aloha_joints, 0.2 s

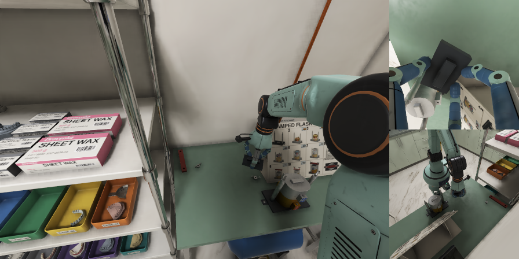R joints 16 14 99 3 59 17, 448 -127 184, 0 0 -100, 83 -56 0, 44, tips 0 -48 147, 16 12 144, -18 12 144. Torso joints 278. Base. Camera 59 196 663, 79 -13 -60, -16 -99 0
[0.281, 0.240, 1.731, 0.044, 1.036, 0.290, 0.31, 0.000, -0.048, 0.147, 0.016, 0.012, 0.144, -0.018, 0.012, 0.144, 0.278, 0.000, 0.000, 0.000]

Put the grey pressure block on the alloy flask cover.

[0.373, 0.196, 1.649, 0.052, 1.175, 0.026, 0.20, 0.000, -0.029, 0.143, 0.014, -0.001, 0.140, -0.014, 0.001, 0.140, 0.278, 0.000, 0.000, 0.000]
